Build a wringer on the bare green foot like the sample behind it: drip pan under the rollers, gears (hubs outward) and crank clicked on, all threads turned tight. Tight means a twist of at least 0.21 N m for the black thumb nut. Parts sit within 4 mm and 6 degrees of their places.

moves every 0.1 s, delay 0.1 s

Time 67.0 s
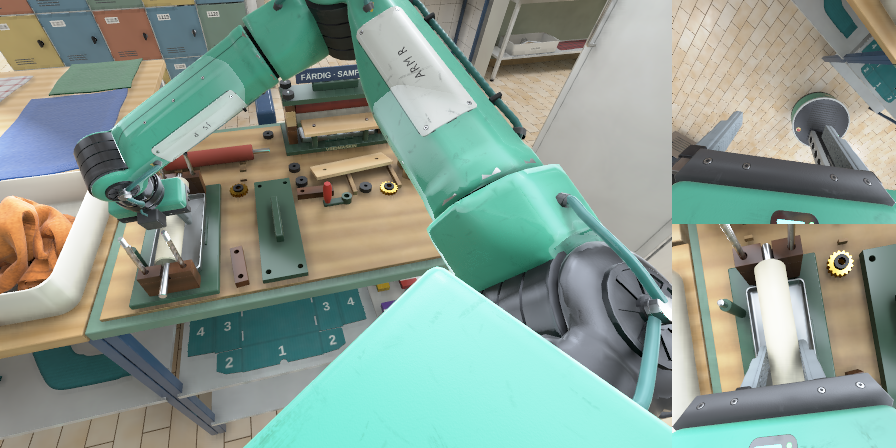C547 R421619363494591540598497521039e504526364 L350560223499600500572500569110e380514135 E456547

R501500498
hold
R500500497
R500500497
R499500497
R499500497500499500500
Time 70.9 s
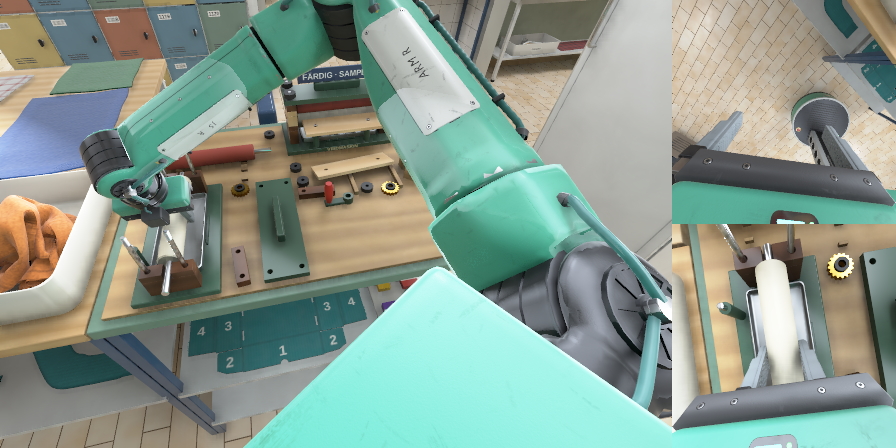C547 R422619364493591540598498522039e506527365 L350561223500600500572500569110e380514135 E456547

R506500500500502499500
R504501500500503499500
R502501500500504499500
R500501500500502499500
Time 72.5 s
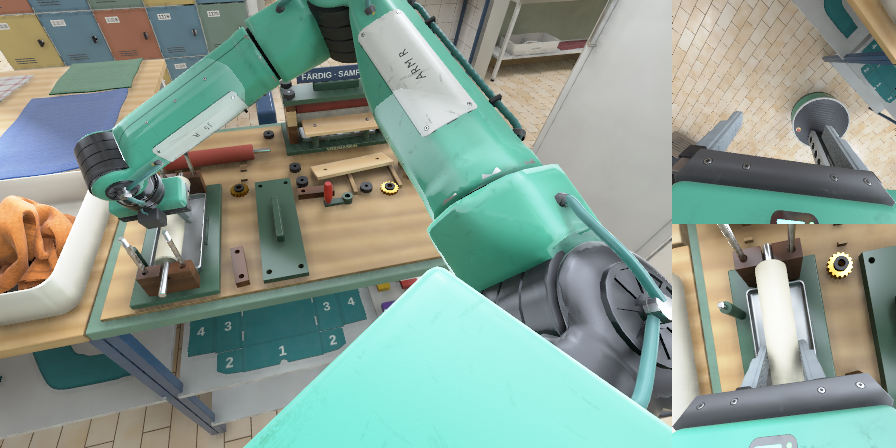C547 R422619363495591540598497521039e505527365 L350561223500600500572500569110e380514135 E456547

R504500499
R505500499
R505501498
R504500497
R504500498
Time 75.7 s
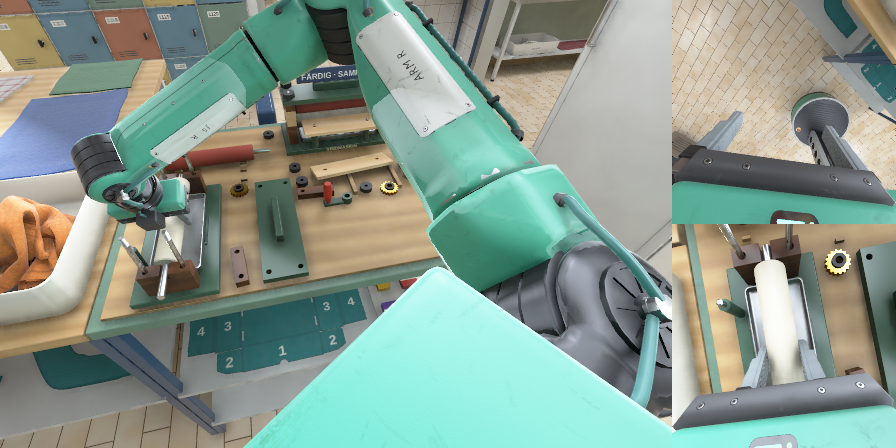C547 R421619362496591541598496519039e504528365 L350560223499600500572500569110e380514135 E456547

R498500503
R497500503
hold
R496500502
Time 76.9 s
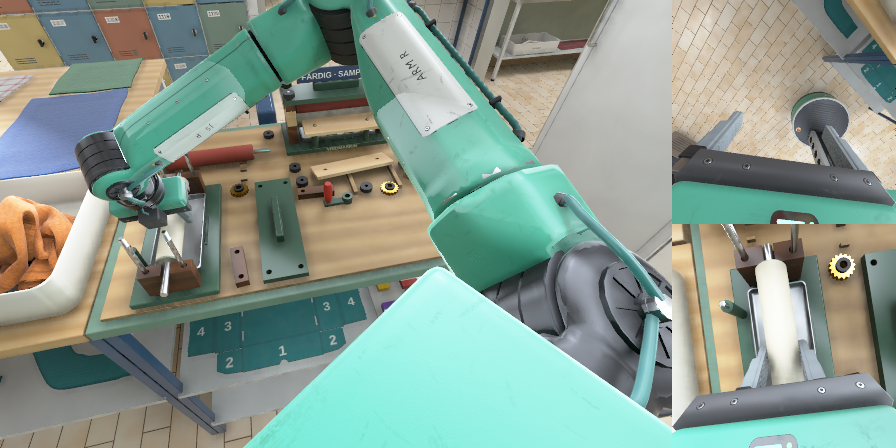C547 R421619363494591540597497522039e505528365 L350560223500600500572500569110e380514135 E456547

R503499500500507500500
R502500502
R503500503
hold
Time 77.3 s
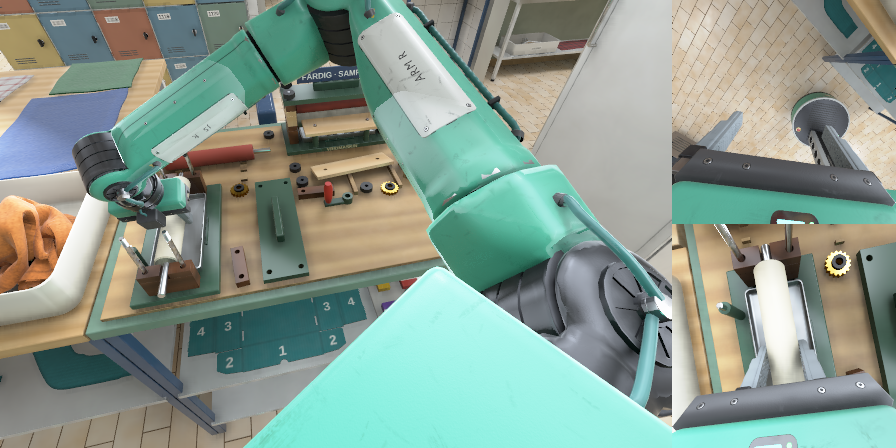C547 R421619363496591541598496518039e504529365 L350561223500600500572500569110e380514135 E456547

hold
hold
hold
R502499500
R502500499
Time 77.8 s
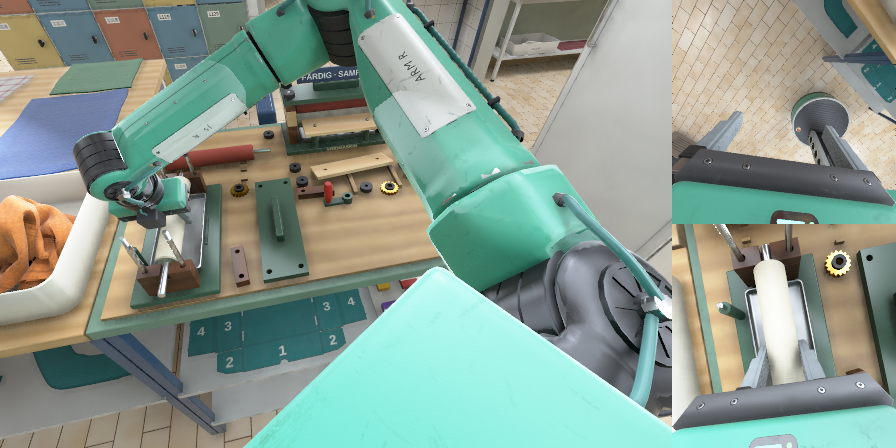C547 R421619363495591541598497518039e504529365 L350561223499600500572500569110e380514135 E456547

R502502499
R502504499
R502506499
R501498500500500500500
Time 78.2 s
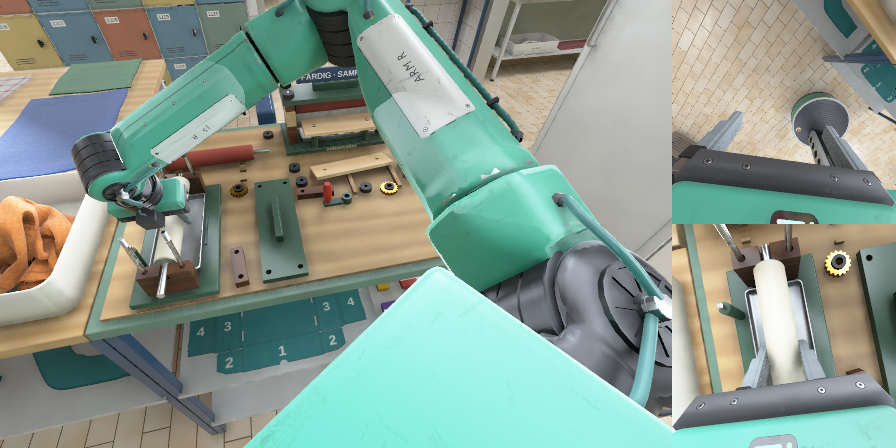C547 R421619363496591541598497518039e504529365 L350560223499600500572500569110e380514135 E456547

hold
hold
hold
hold
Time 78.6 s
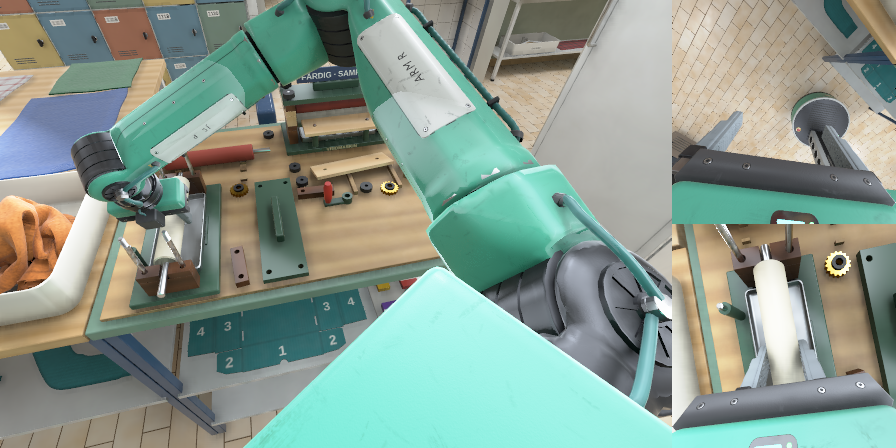C547 R421619363496591541598496518039e504529365 L350561223500600500572500569110e380514135 E456547

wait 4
R501499500
R501501500
R501503500
R501505500
R501507500
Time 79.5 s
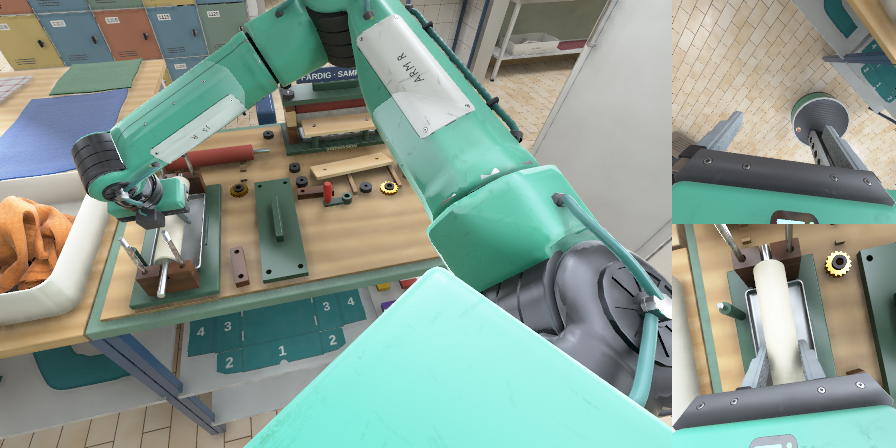C547 R421619363496591541598497518039e504529365 L350560223499600500572500569110e379514135 E456547

R501498500
hold
hold
hold
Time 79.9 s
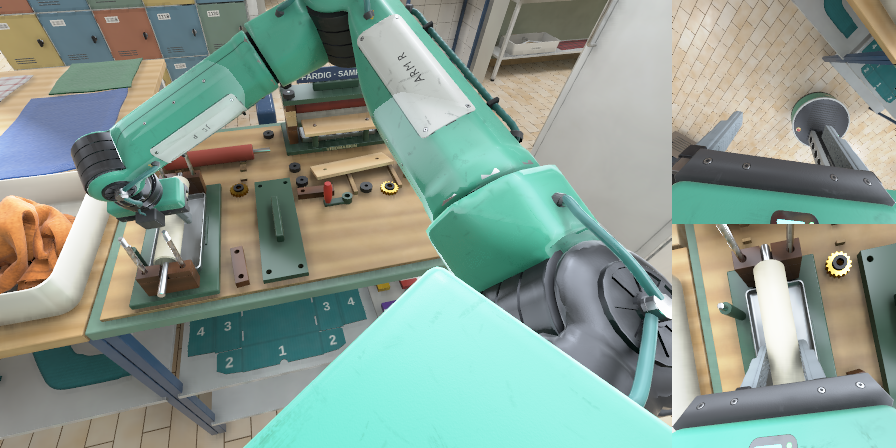C547 R421619363496591541598496519039e504529365 L350561223500600500572500569110e380514135 E456547

hold
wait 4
R501500500
R501502500
R501504500
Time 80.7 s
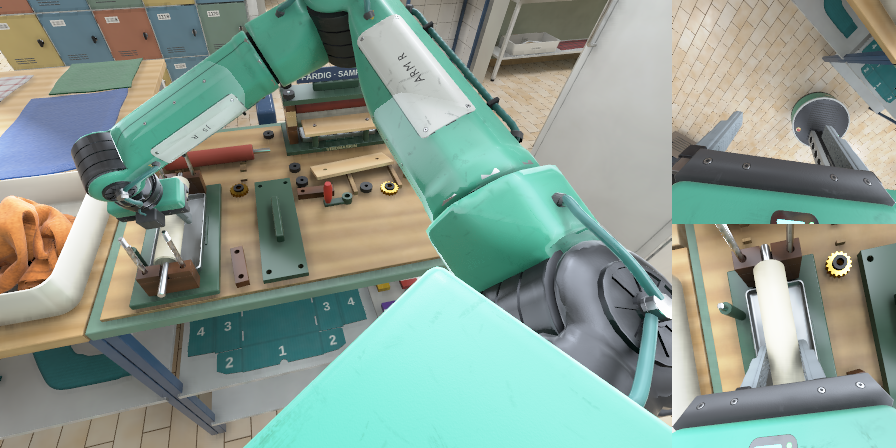C547 R421619363496591541598496519039e504529365 L350560223499600500572500569110e380514135 E456547

R501506500
R501509500
R501498500500500500500
hold
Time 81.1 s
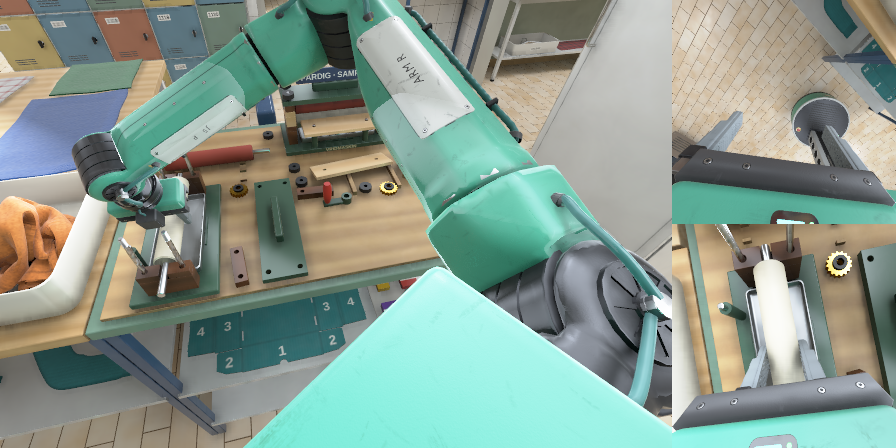C547 R420619363495591541598497519039e503530366 L350561223499600500572500569110e379514135 E456547

hold
hold
hold
hold
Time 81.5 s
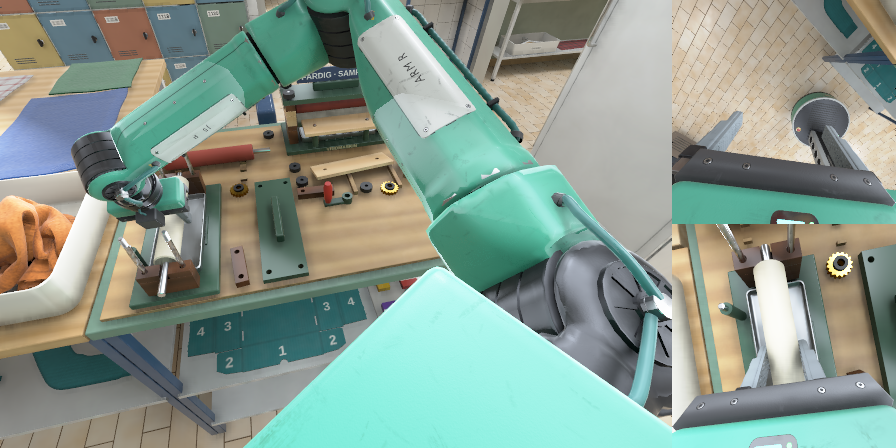C547 R421619363495591541598496519039e504529365 L350560223499600500572500569110e380514135 E456547

R503500501
R504502502
R504502500
R504502497
R502502496
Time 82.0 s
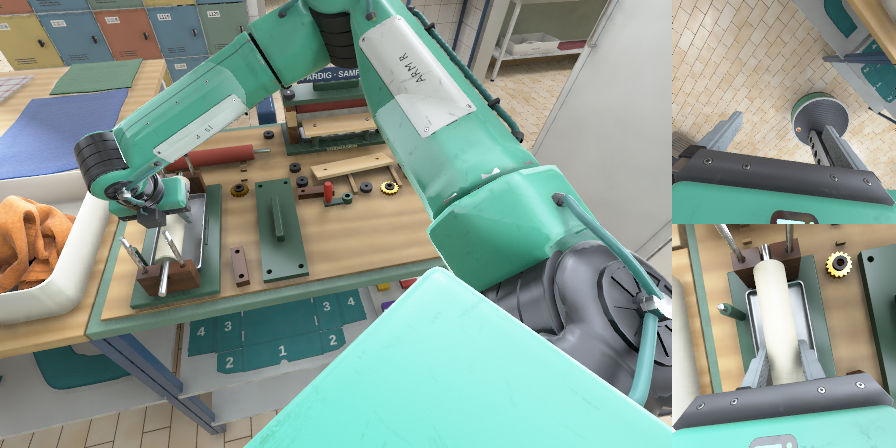C547 R421619364495591541598497519039e505530366 L350561223500600500572500569110e380514135 E456547

R500502495
R497502496
R496502499
R496502502
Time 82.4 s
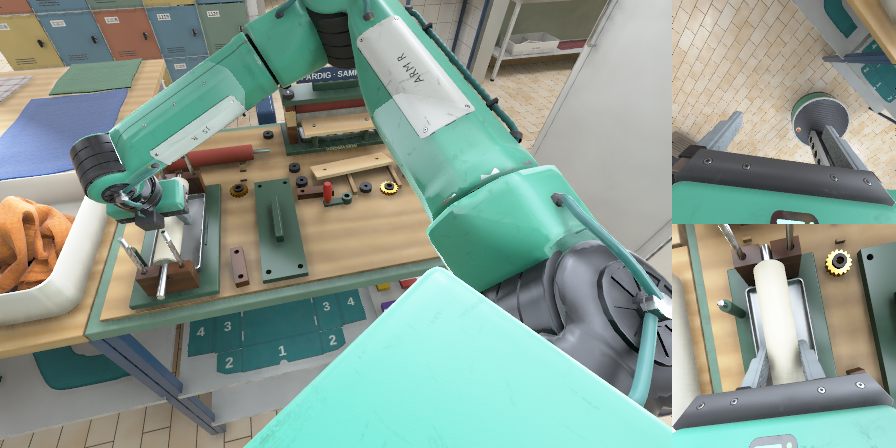C547 R421619362495591541598496519039e504530365 L350560223499600500572500569110e379514135 E456547

R496502504
R498502506
R500502505
R502502503
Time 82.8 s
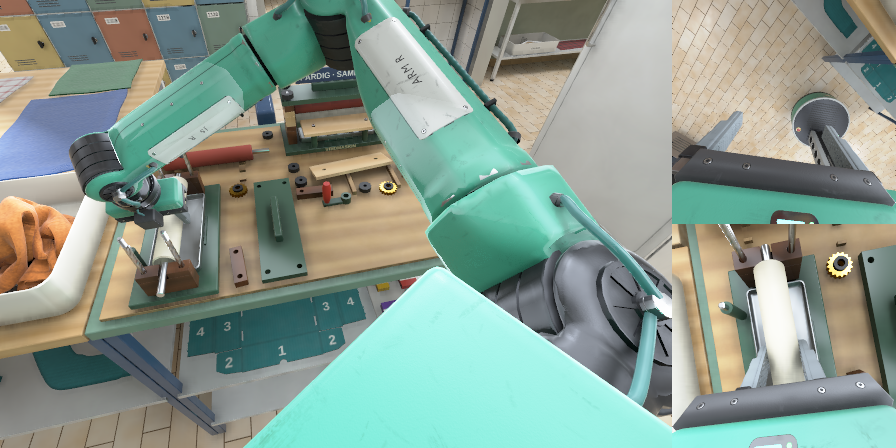C547 R420619364496591541598496520039e503530365 L349560223499600500572500569110e379514135 E456547

R504502500
R503502499
R501502497
hold
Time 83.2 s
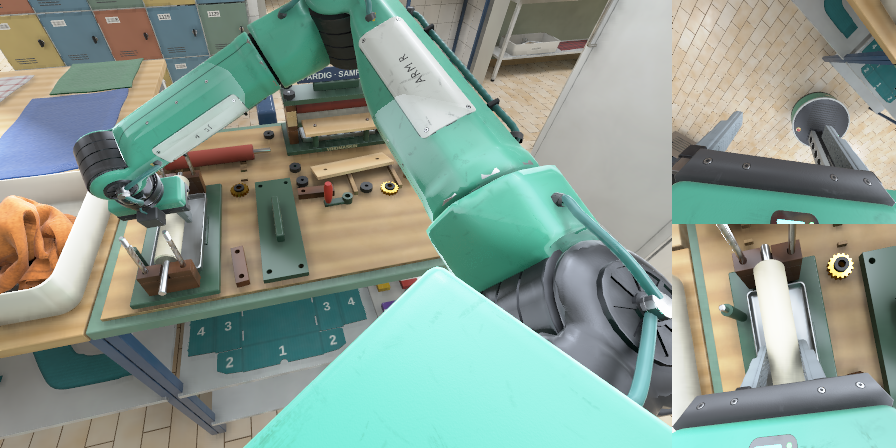C547 R421619364495591541598497519039e505530366 L350561223500600500572500569110e380514135 E456547

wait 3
R501503498
R501502499
R502501499
R502501500
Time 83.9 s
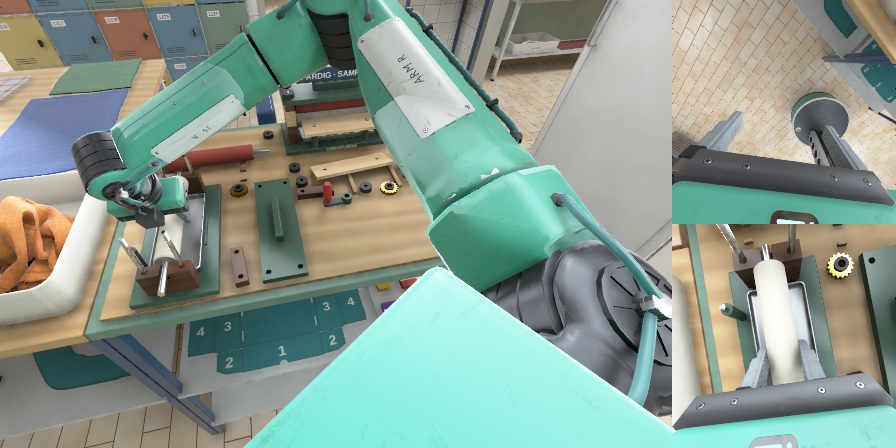C547 R421619363495591541598497520039e504530365 L350560223499600500572500569110e380514135 E456547

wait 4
R502501501
R502501500
R503501499
R502501499
R501501500
R500501500
hold
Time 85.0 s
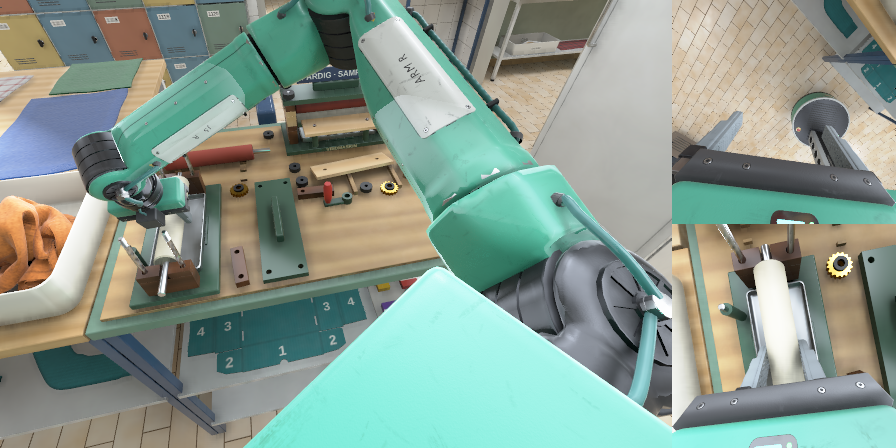C547 R421619363495591541598496519039e504530366 L350560223499600500572500569110e380514135 E456547

R499500501
R499501502
hold
hold
R501501502
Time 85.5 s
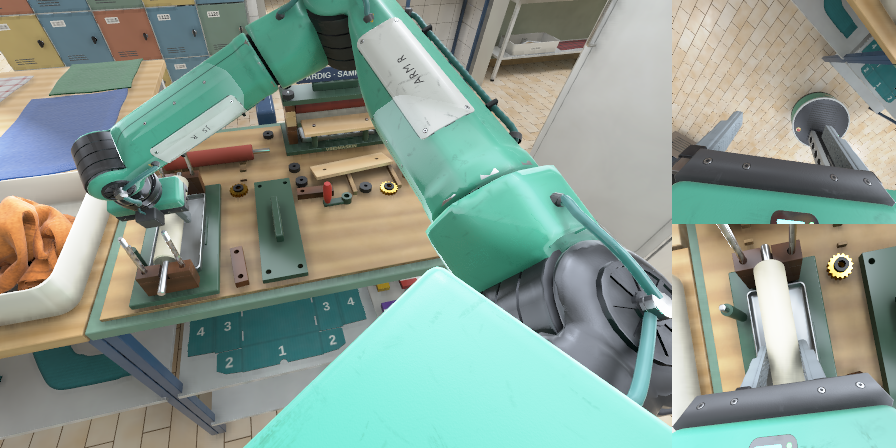C547 R420619364495591541598496520039e504530366 L350560223499600500572500569110e379514135 E456547

hold
R502500501
R503501501
hold
R503501500
R504501499
R504501498
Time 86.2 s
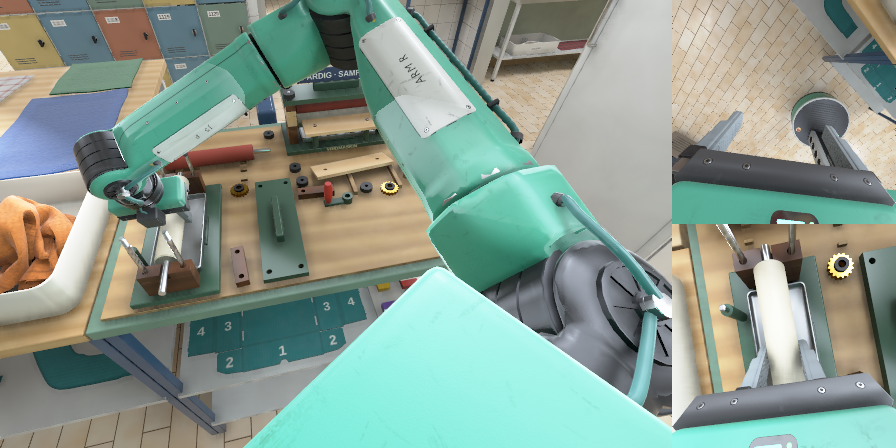C547 R421619364495591541598497519039e505530366 L350561223500600500572500569110e380514135 E456547

R503501498
R501500497
hold
R500501498
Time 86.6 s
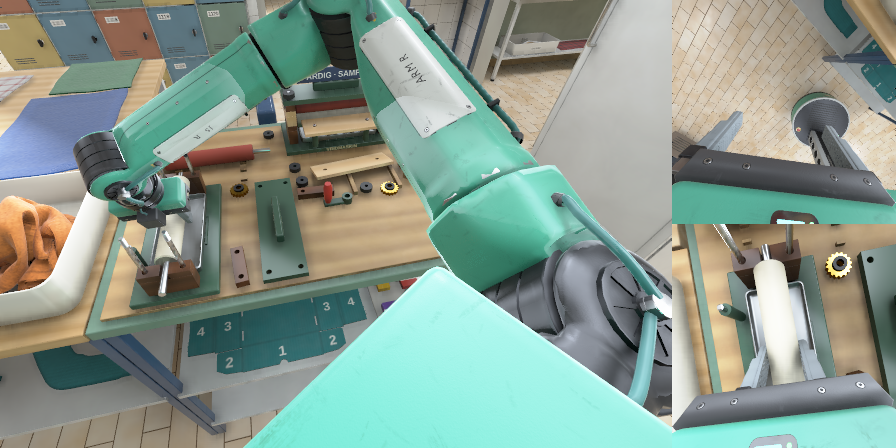C547 R421619363495591541598497519039e505530366 L350560223499600500572500569110e380514135 E456547

R499501499
R498500499
R497500500
R497500501
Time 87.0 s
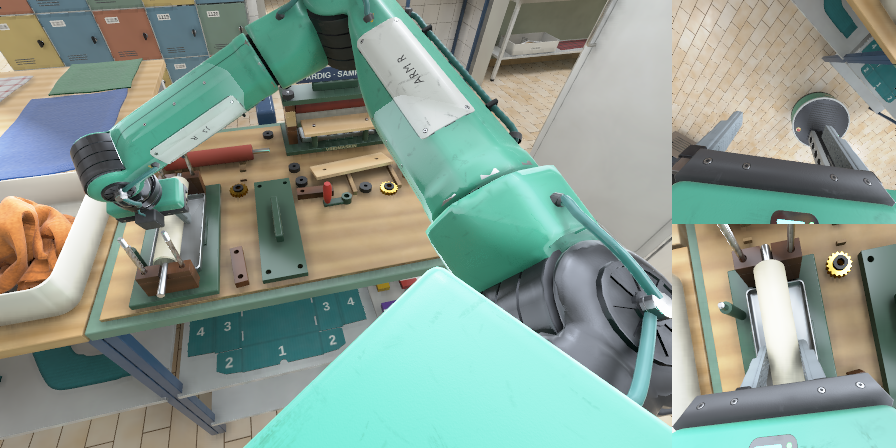C547 R420619363495591541598496519039e504530365 L350560223499600500572500569110e379514135 E456547

R497500502
R496500503
R497500502
R499501500
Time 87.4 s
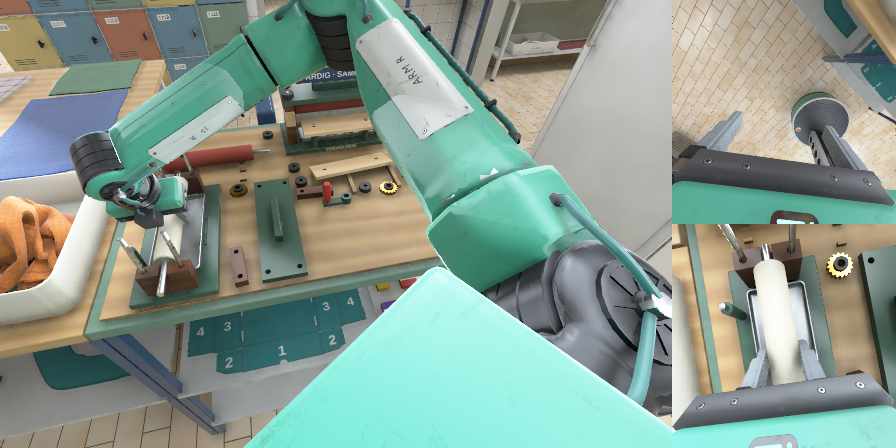C547 R420619364496591541598496520039e503530366 L349560223499600500572500569110e379514135 E456547

R501500499
R502500499
R504500499
R504500499
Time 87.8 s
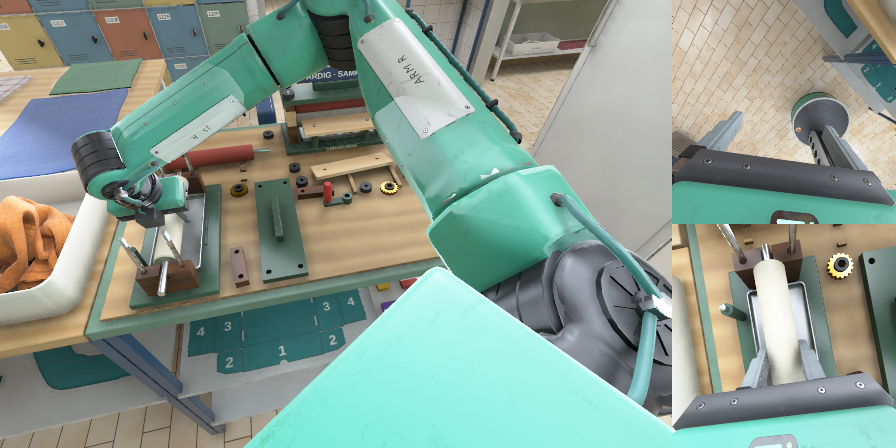C547 R421619364495591541598496520039e504530366 L350561223500600500572500569110e380514135 E456547

R504500500
hold
R503500501500502500500
hold
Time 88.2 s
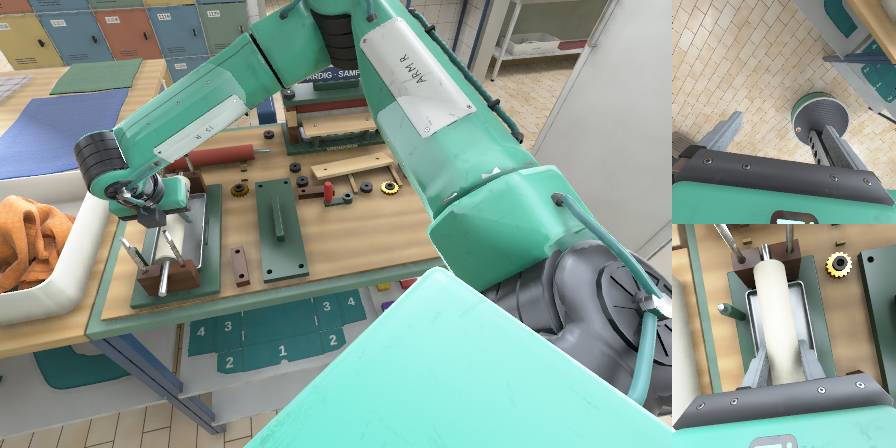C547 R421619363495591541598497519039e505530366 L350561223500600500572500569110e380514135 E456547

R502500501500502500500
R502500502
R502501503
R503500504
R504501503
R505501503
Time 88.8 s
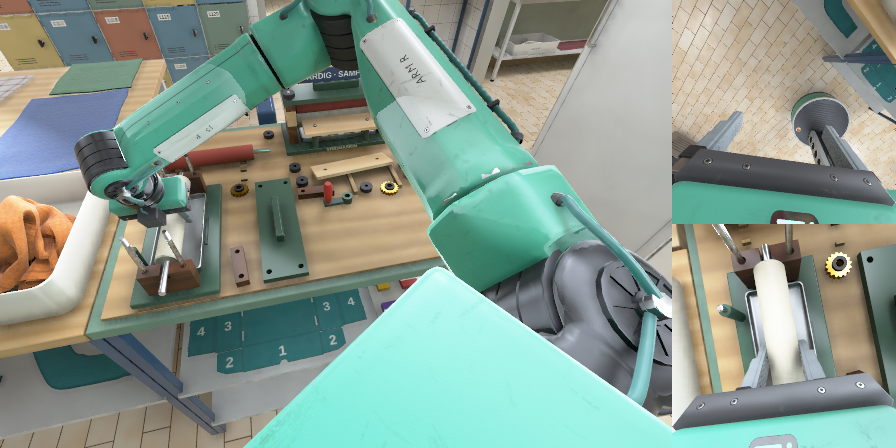C547 R421619364495591541598497519039e505530366 L350561223499600500572500569110e380514135 E456547

R505501504
R506500504
R507501503
R508501503
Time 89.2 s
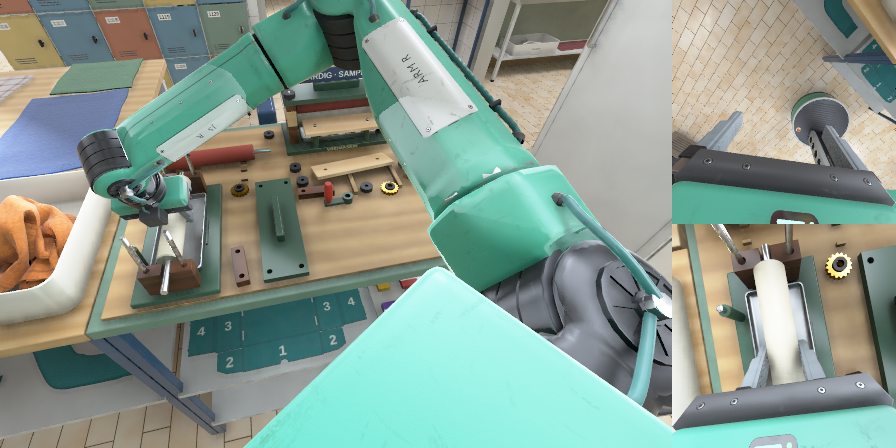C547 R422619364495591540598497520039e506530367 L350561223500600500572500569110e380514135 E456547

R507501502
R504501501501502500500
R503501500501501500500
R502501500501500500500
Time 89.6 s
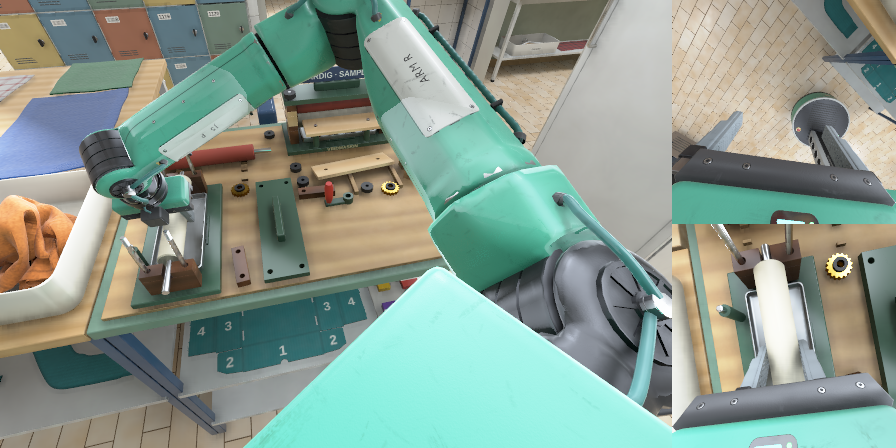C547 R422619364494591540598498520039e507530367 L350561223500600500572500569110e380514135 E456547

R501499500501499500500
R500498500
R499497500501500500500
R499498499501503500500
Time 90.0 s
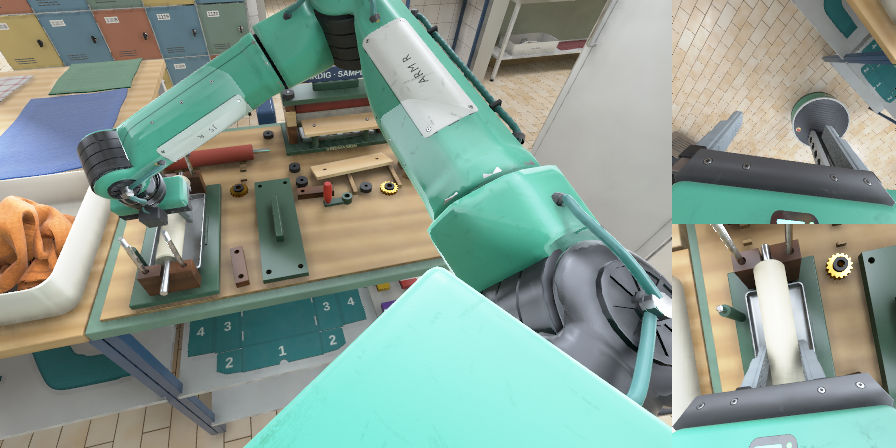C547 R421619364494591540598498520039e506531366 L350560223499600500572500569110e380514135 E456547

R500499499501505501500
R501500500
R502500500
R503500499
